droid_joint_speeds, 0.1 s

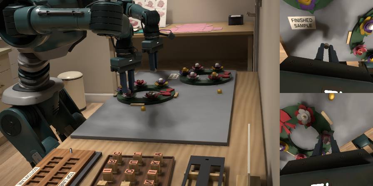R joints 91 16 -106 118 -97 76 -48, 309 -9 64, 0 0 -100, -50 -87 0, 25. L joints 72 70 -84 128 -102 85 -138, 346 274 75, 0 0 -100, -26 -97 0, 16. Torso joints 373. Base. Camera 702 -1291 453, -25 92 -29, 97 24 -7

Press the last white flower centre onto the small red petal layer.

[0.07, 0.12, 0.06, 0.04, 0.09, 0.05, 0.04, 0.78, -0.01, -0.59, 0.02, 0.22, -0.08, 0.22, 0.78, 1.00, 0.000, 0.000, 0.000, 0.00]
